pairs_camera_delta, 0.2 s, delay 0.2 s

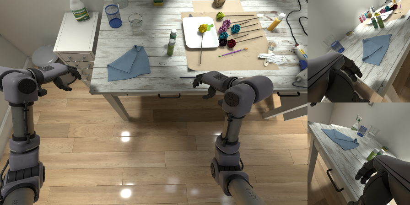R 206 -52 615, -13 35 93, -50 -83 24, 48, tips 15 15 124, 23 78 125, 5 78 125, -14 78 122, -35 79 109. L -362 -89 629, 12 33 94, -44 86 -25, 48, tips 15 -15 125, 23 -79 126, 5 -78 126, -14 -79 121, -35 -79 109. Base. Camera 1419, 0 -36 -93

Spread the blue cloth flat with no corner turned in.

R: position x=-83 y=-53 z=+28 rotation rx=-1.1 ry=-3.1 rz=-7.7 thumb thumb_x=+0 thumb_y=+0 thumb_z=+0 index index_x=+0 index_y=+0 index_z=+0 ring ring_x=+0 ring_y=+0 ring_z=+0 little little_x=+0 little_y=+0 little_z=+0 | L: position x=+50 y=-35 z=+25 rotation rx=-1.1 ry=-4.4 rz=-10.2 grip=-1 thumb thumb_x=+0 thumb_y=+0 thumb_z=+0 index index_x=+0 index_y=-1 index_z=+0 middle middle_x=+0 middle_y=+0 middle_z=-1 ring ring_x=+0 ring_y=+0 ring_z=+0 little little_x=+0 little_y=+1 little_z=+0
